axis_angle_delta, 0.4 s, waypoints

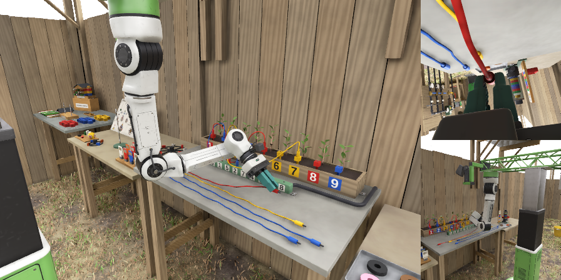R 654 -291 91, 2 -78 -62, 100 -1 3, 11. Base. Camera -93 -712 538, 68 67 -30, 70 -72 -2

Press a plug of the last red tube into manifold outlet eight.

position: 1.8 0.8 4.5; rotation: 0.39 -0.85 -0.35 21.5; gripper: 0.0
base: 0.0 0.0 0.0
